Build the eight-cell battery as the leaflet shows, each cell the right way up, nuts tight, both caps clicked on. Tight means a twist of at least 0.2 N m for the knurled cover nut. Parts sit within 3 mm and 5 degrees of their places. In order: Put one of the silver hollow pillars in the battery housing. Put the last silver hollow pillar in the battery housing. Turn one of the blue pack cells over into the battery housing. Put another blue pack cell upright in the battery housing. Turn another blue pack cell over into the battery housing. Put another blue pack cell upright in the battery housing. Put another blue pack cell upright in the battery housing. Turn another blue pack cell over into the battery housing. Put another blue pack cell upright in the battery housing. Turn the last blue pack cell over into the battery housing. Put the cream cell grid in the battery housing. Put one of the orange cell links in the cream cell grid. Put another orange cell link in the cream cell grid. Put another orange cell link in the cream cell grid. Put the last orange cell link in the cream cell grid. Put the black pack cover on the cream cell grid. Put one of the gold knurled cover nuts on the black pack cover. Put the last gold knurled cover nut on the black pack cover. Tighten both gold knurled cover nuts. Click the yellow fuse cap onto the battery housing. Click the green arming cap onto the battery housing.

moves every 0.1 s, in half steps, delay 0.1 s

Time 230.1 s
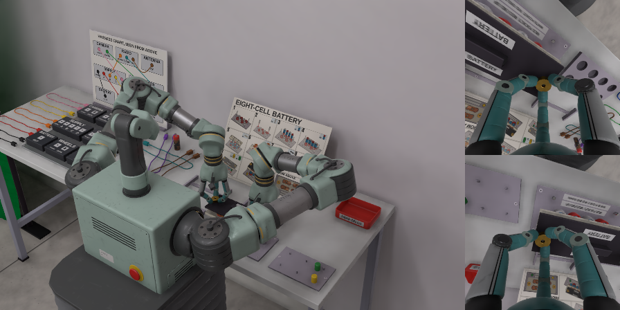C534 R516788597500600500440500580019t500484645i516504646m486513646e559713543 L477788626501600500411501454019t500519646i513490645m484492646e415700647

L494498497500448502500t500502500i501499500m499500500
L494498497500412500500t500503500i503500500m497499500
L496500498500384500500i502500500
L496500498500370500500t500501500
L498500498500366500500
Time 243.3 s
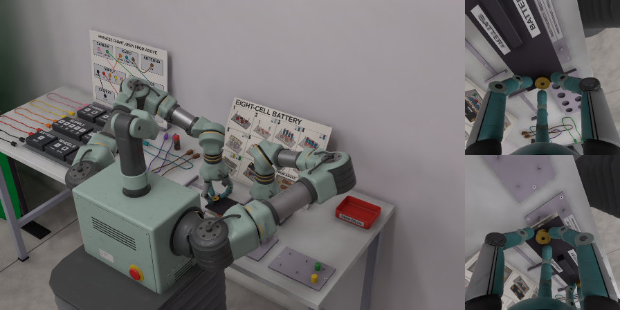C534 R517785597500600500401500514035t500474646i521511645m481518646e558705543 L476784626500600500445500417045t500532646i523480646m475484646e413698647

R518472464498412486500m497497501 L429418541t500528500i527489500m474486500
R523488458494396485500 L410428555t500528500i527487500m477488501
R525498456492390483500 L397438563t500527500i526487500m477487500
R527504455490388483500e498466482 L390448567t500520500i519490500m482490500
R529508455488386483500e496466483 L388456568t500508500i511494499
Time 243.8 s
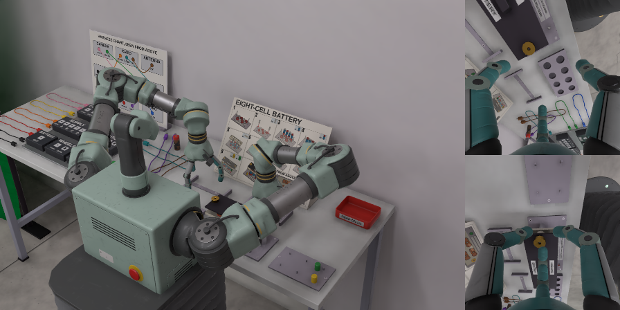C534 R520781590508600501409508459039t500473646i524514646m476514647e558698539 L463771634500600500445500417125t500571647i560465647m440465647e396692647

R529512453484386484500e496468485 L390468565t500505499
R529514453482388484500e495470487 L395482563
R529514453480388484500 L412498551t500501500
R529516453478388482500 L438514536t500499500
R531518451476388481500e503494486 L466516520500500500500
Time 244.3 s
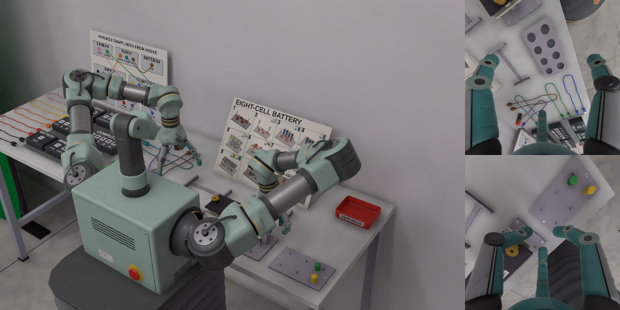C534 R527783582520598501468508406039t500473646i524514646m476514647e557691535 L441765648501600500445500417142t500583646i571459647m429459647e372691644

R531520451472390483500e512512485 L485512508
R534522449470392483500e520524478
R534524449468392482500e520530480
R534524449466392480500e520530480
R534526449462392480500e520530482
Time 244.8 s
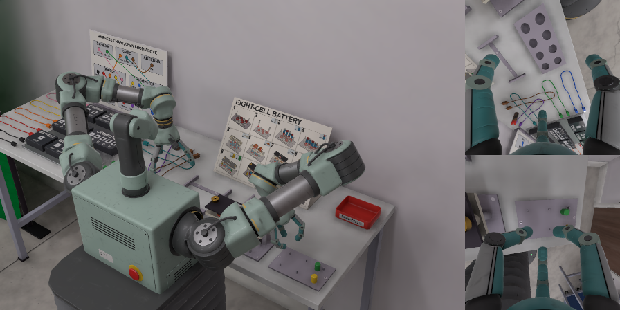C534 R534788572530595502543488411039t500473646i524514646m476514647e559692532 L437768651501600500445500417142t500582646i571459647m429459647e368694644

R536530448460394482500e518532480
R538534446458394481500e521536476
R542540444458400481500e528546467
R547546441460408482500e528558461
R546548449467430486500e531564451
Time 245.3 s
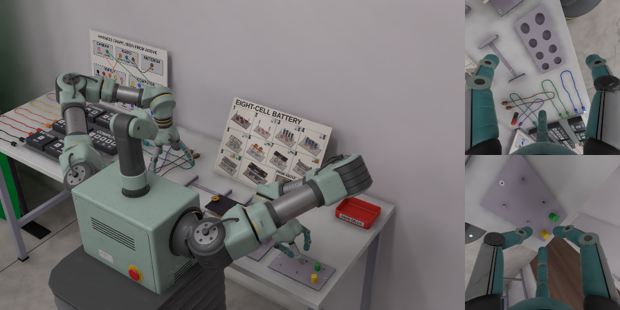C534 R541794562541591503587462470039t500473646i524514646m476514647e564699527 L437768651501600500445500417142t500582646i571459647m429459647e368694644

R538544462479456492500e525558456
R525530477
R513516487
hold
R500500498
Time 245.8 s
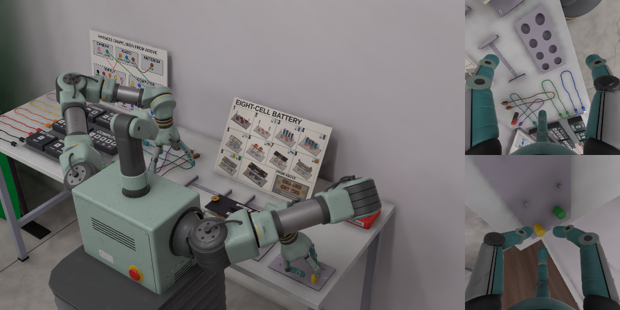C534 R549802555545589504589455505039t500473646i524514646m476514647e568709519 L437768651500600500445500417142t500582646i571459647m429459647e368694644

hold
hold
R502508496t500504500i497498500m504497500
R507520495
R511528495t500505500i497498500m505497500
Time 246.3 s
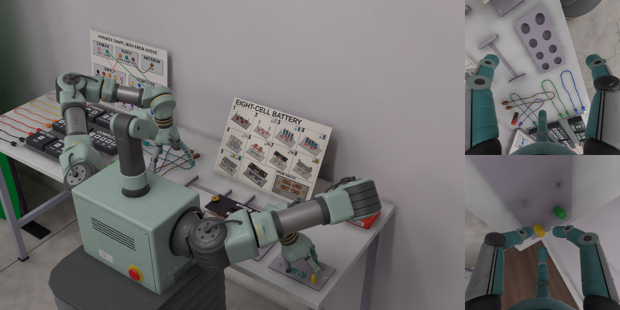C534 R549803555545589504589454505036t500475646i523513646m478513647e568709519 L437768651500600500445500417142t500582646i571459647m429459647e368694644

R511530495498498500500t500504500i497498500m505497499e507530493
R508520497t500504500i497498500m505497499
Rt500504500i497498500m504497500
Rt500504500i496498500m504498500
Rt500504500m503498500
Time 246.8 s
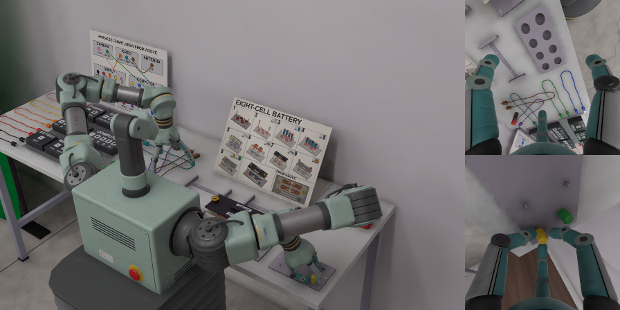C534 R551808554545589503589455506022t500482646i518511646m485509646e569714518 L437768651500600500445500417142t500582646i571459647m429459647e368694644

Rt500504500i496498500m504498500
Rt500502500i496498500m504498500
Rt500499500m499500500
Rt500502499i499500500m502499499
Rt500505498i496497498m506496497
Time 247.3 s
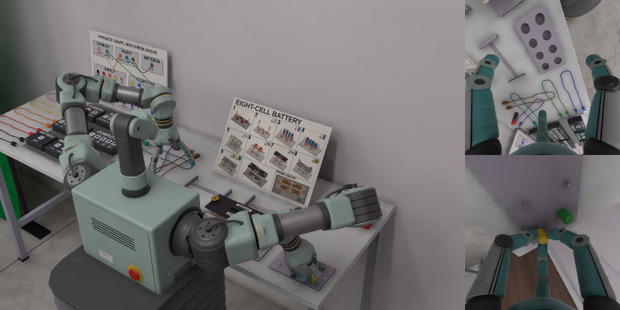C534 R551808554545589503589454506018t500483647i515509647m486508647e569714518 L437768651500600500445500417142t500582646i571459647m429459647e368694644

Rt500506497i496497497m508496496
R500488498t500505498i496498498m506497497
R496476498502500502500e502496484
R484460500499496506500t500504499m504497498e504484478
R464452502498492514500e502480478
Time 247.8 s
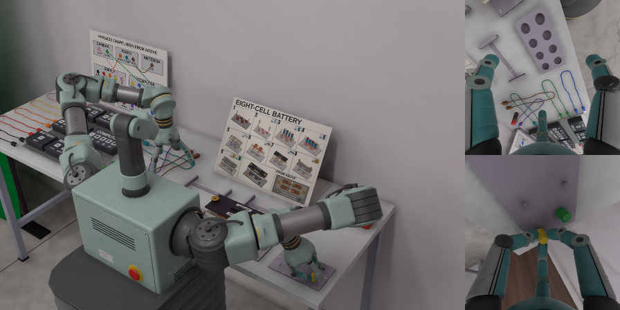C534 R551806554545589503589455506015t500485646i515508646m488507646e569713517 L437768651500600500445500417142t500582646i571459647m429459647e368694644

R438454511496484522500e496472500
R415462525495476528500e492480519
R395470539493468525500
R384478548494464519500 L500498498
R379484555495462513500
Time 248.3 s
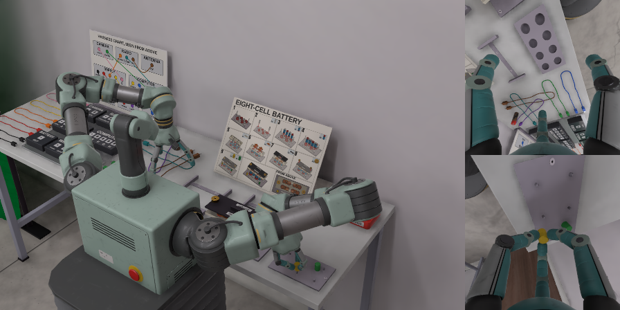C534 R536798559530595506593469521015t500486646i515509646m487507646e568709518 L437768651500600500445500417142t500582646i571459647m429459647e368694644

R377488559497462508500
R377492561500462504500
R379494561502462502500
R380496564502462500500t500502499i495498498m505498498
R382498566502462496500e402496626
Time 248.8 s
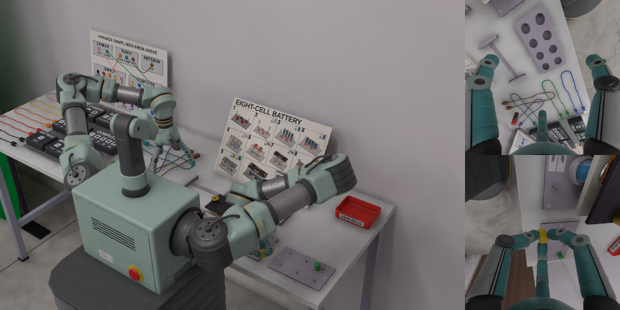C534 R511797572524596512585473546015t500486646i515509646m487507646e558709543 L437768651500600500445500417142t500582646i571459647m429459647e368694644

R382502570505462494500e392492621
R384502572509464493500
R387504574509464493500
R391506577511466493500
R396510583509468495500
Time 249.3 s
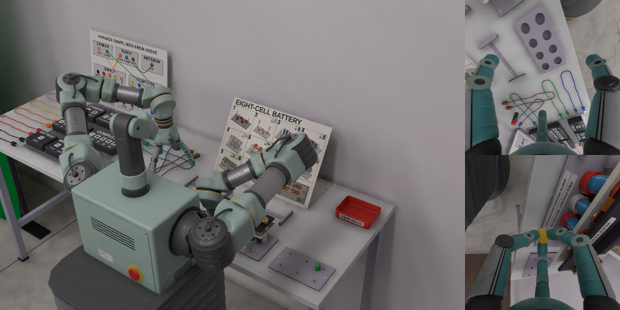C534 R485798589524594523567467566015t500486646i515509646m488507646e531708571 L437768651501600500445500417142t500582646i571459647m429459647e368693644

R402512588509470495500
R420516592506476497500
R442520590504482498500t500503499m506499498
R468518575i494497497
R490516555t500504498m507498497
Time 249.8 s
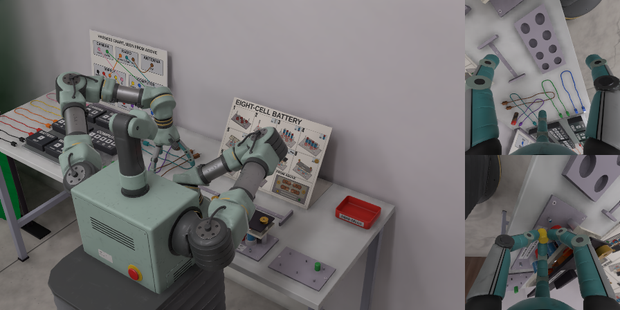C534 R470801606523593529556463574014t500486646i515509646m488507646e517710580 L437768651501600500445500417142t500582646i571459647m429459647e368693644

R501508530i493497496
Rt500502499i495498498m505498498 L500496496
hold
hold
R500498498502500500500
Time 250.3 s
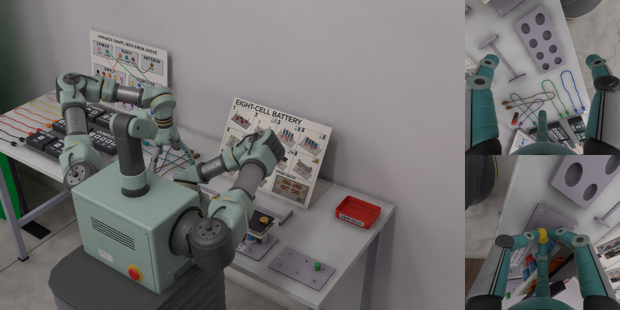C534 R470803612522593530555463575014t500486646i515509646m488508647e515712581 L437768651501600500445500417142t500582646i571459647m429459647e368693644

hold
hold
hold
R501498494498500502500
R501498494494498503500
R501500492492498503500
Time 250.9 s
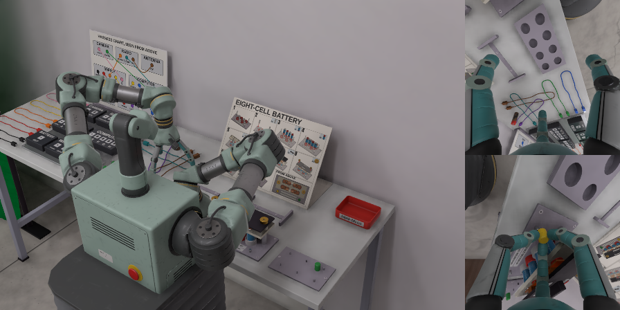C534 R470803612522593530555463575014t500486646i515509646m488508647e515712581 L437768651501600500445500417142t500582646i571459647m429459647e368693644

R501500492490498503500
R501504492
R500508496
R500512496
R500512498
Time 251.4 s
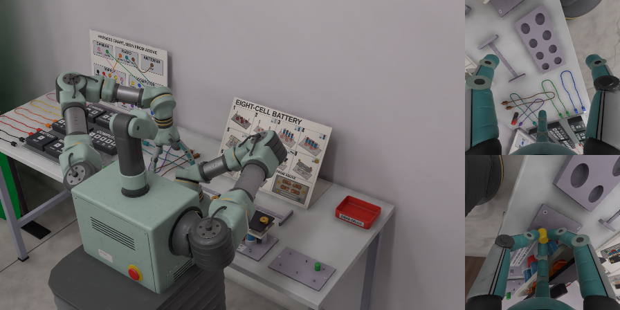C534 R470804611520595525555468577014t500486646i515509646m488508647e517713580 L437768651501600500445500417142t500582646i571459647m429459647e368693644

hold
R500502498
hold
hold
R500502496t500505498i490496495m510496495
R500506496t500510495i484493491m516492491
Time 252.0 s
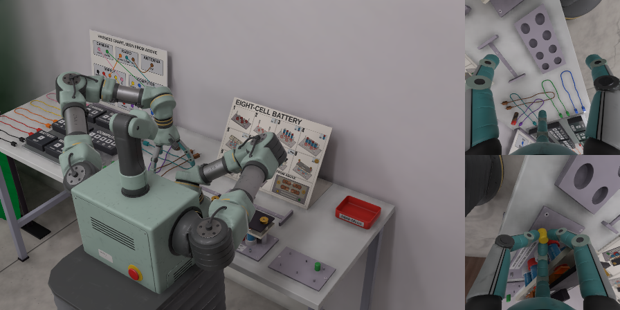C534 R470806611520595525555468577014t500486646i515509646m488508647e516714581 L437768651501600500445500417142t500582646i571459647m429459647e368693644

R500510496t500513493i481491488m519490488
R500510498i481491489
R500512498t500512494
R500512498t500512494i481490489m520490488
Rt500514493i478488487m522488485
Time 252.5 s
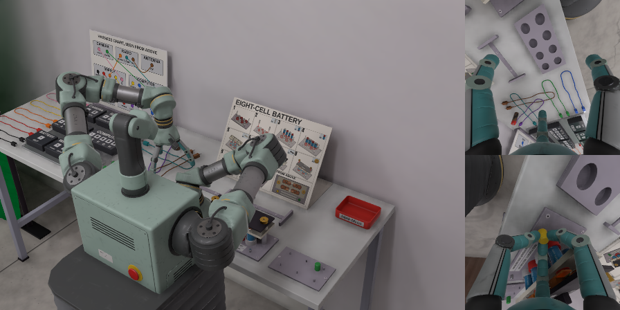C534 R470807611520595525555468577012t500488645i514509645m489507646e516715581 L437768651501600500445500417142t500582646i571459647m429459647e368693644

Rt500515492i476486484m524487483
R500504498t500516491i475486483m525486481
R500498498
R500494498
R500490496
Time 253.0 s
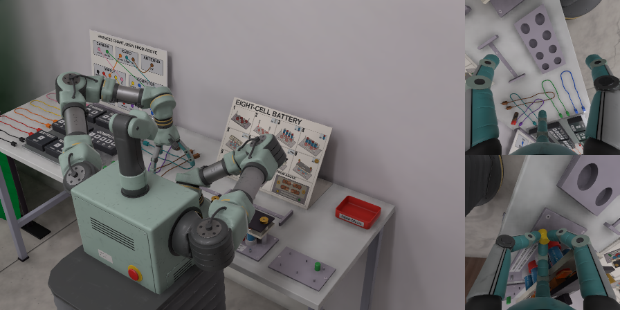C534 R470808611520595525555468577011t500488645i514509645m489507646e516716581 L437768651501600500445500417142t500582646i571459647m429459647e368693644

R500490496
hold
Rt500511495i481490489m519491488
Rt500510495m518491489
R500496498
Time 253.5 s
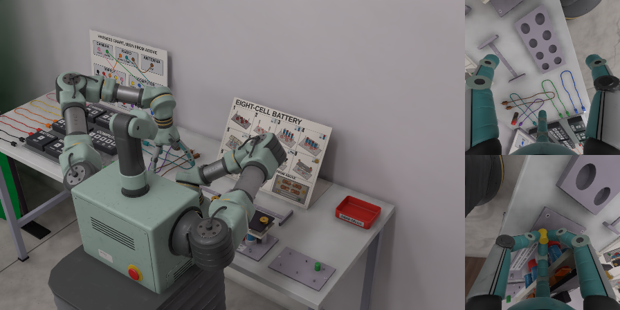C534 R470807611520595525555468577012t500488645i514509645m489507646e516715581 L437768651501600500445500417142t500582646i571459647m429459647e368693644

Ri481491489
R500498498
R500502498e502514500
R500508498
R500512498
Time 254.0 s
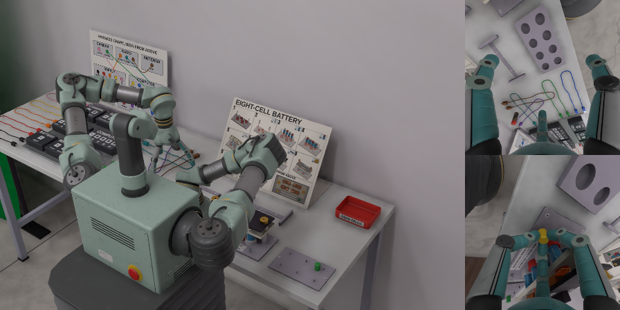C534 R470807611520595525555468577012t500487646i514508645m489507646e516715581 L437768651501600500445500417142t500582646i571459647m429459647e368693644

R500514498t500513493i479489487m521490486
R500514498t500515492i477488485m524489484
R500514498t500516491i475486483m526487482
hold
R500508498t500514492
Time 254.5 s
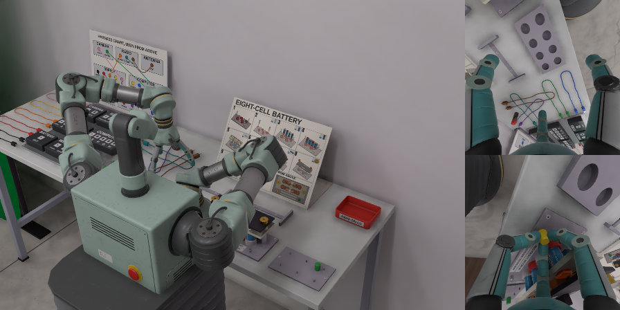C534 R470808611520595525555468577011t500489644i514510645m489508646e516717581 L437768651501600500445500417142t500582646i571459647m429459647e368693644

R500502498
R500494498
R500488498
R500486498
Rt500512494i477487485m524488484
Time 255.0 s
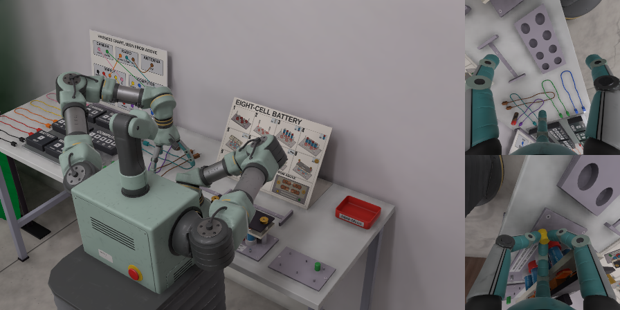C534 R470808611520595525555468577012t500489644i514509645m489508646e517716581 L437768651500600500445500417142t500582646i571459647m429459647e368693644

Rt500514493i475487483m525488482
Rt500516492i474486482m526487481
R498490496
hold
Rt500512493i479490487m521491486
R498494496t500504498i493496496m508497496
R498498496t500499500i501500500m499500500
Rt500498500i502501500m498501500
Rt500497500i503501500m498501500
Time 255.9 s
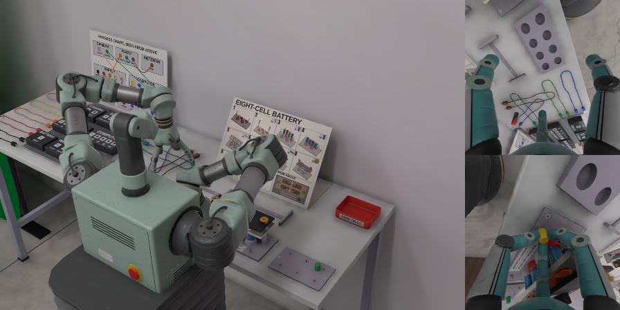C534 R470807611520595525555468577015t500486646i515509646m487508647e517716581 L437768651501600500445500417142t500582646i571459647m429459647e368693644

R497492494t500496500i503502499m498502499
R493484489m498501499
R488470481i500501500
R485460474t500498500i499499500m498501500
R485460474t500498501i499499501m497501501
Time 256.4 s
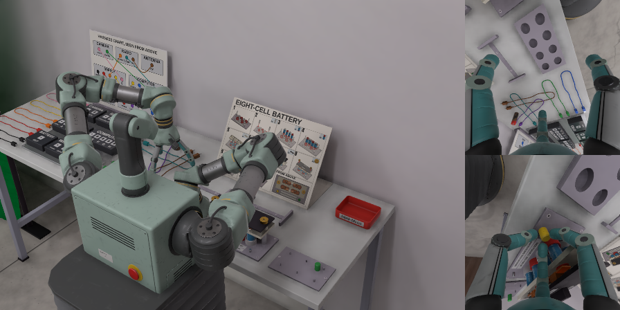C534 R468804609520595525555468577022t500482646i518511646m484510646e516714581 L437768651501600500445500417142t500582646i571459647m429459647e368693644

R488466479t500497501i500499501
R491480487i501500501
hold
hold
hold
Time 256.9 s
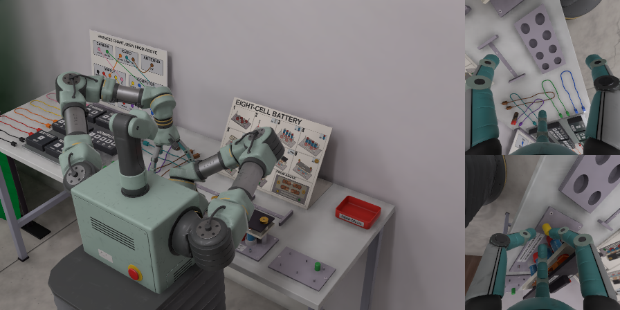C534 R466800606520595525555468577026t500479647i518510647m482510647e515710581 L437768651501600500445500417142t500582646i571459647m429459647e368693644

R505486492500502500500t500496500i504502500m497502500
R509472487500504500500t500493500i506503500m494503500
R531456475500510498500t500494500
R556446462500518498500
R584446449502526498500
R603452441502530496500
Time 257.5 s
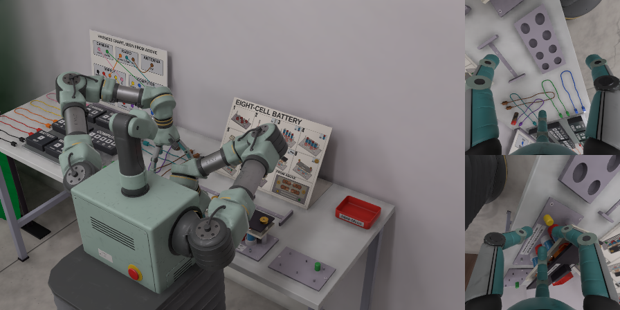C534 R470794604522595524558467575038t500473647i523513647m477513647e518705578 L437768651501600500445500417142t500582646i571459647m429459647e368693644

R614462436502532496500e589472437
R620470436503534494500
R621480437503534494500
R623486437503534494500
R625492437503534494500
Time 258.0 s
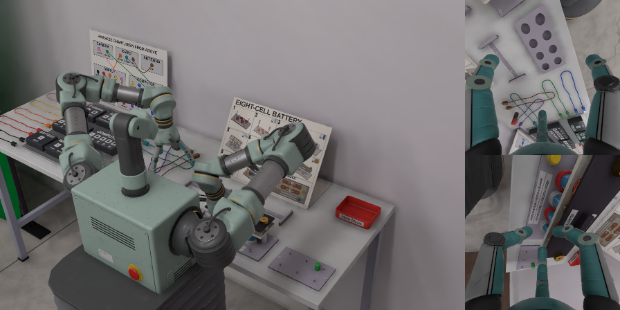C534 R493787592529593521572464559039t500473647i524514647m476514647e536699566 L437768651501600500445500417142t500582646i571459647m429459647e368693644

R625496439505532494500
R625502439505532494500
R625506439505530492500
R625514441505530492500
R623520443505528492500
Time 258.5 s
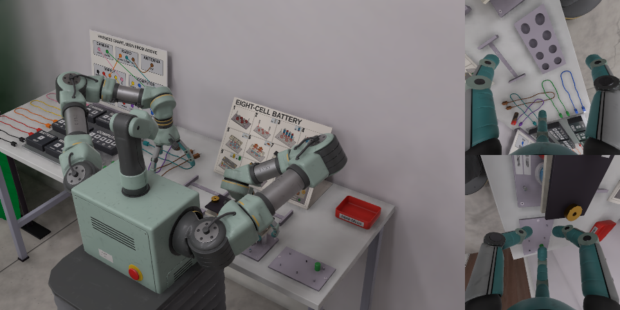C534 R519787579536592516582460540039t500473647i524514647m476514647e553697547 L437768651501600500445500417142t500582646i571459647m429459647e368693644

R623530445505526494500
R618540446505522494500
R608554453505516494500
R591562461504512496500
R563558475
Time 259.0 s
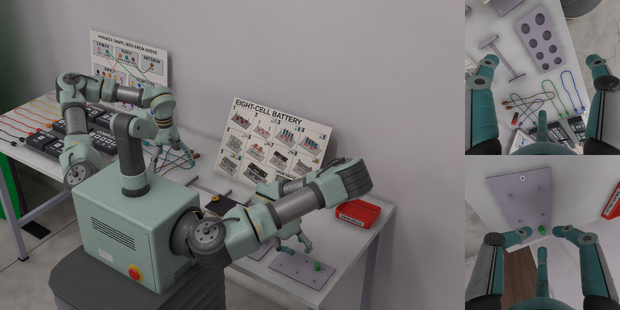C534 R544793569542590512586456524039t500473647i524514647m476514647e565701526 L437768651501600500445500417142t500582646i571459647m429459647e368693644

R540546486
R519528494
hold
hold
hold
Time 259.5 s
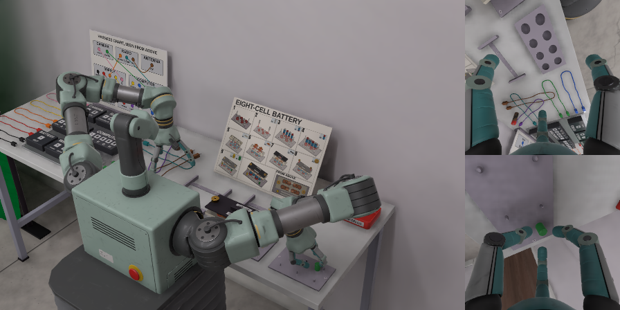C534 R553803566543589511587455521039t500473647i524514647m476514647e568708520 L437768651500600500445500417142t500582646i571459647m429459647e368693644

hold
R504508500t500505500i496498500m505497500
R508518501
R512528501498500498500t500505500i496498500m505497500
R512528501t500505500i496498500m505497500
R510520501t500505500i496498500m505497500
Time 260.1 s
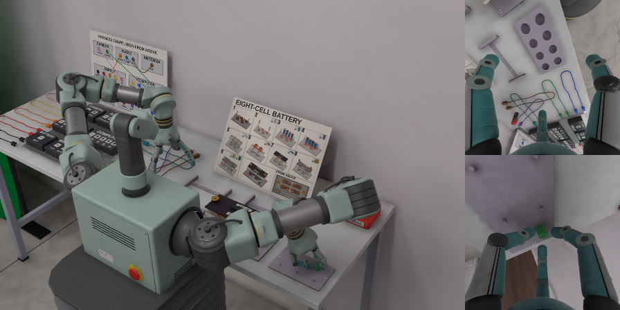C534 R554805566544589511587455521030t500477647i521512647m480511647e568710520 L437768651500600500445500417142t500582646i571459647m429459647e368693644

Rt500505500i496498500m505497500
Rt500505500i496497500m506497500
Rt500505500i496497500m506497500
Rt500505500i495497500m506497499
Rt500502499i497499499m504498498
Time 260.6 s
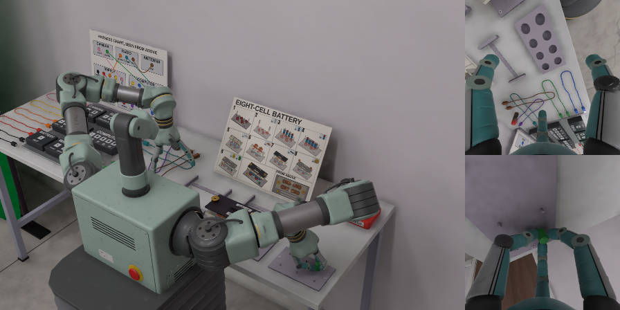C534 R555808566544589511586454522017t500484647i516509647m487508648e568712521 L437768651500600500445500417142t500582646i571459647m429459647e368693644

Rt500505497i492496496m508495495
Ri492496495
hold
R498496498
R498488498e503500492
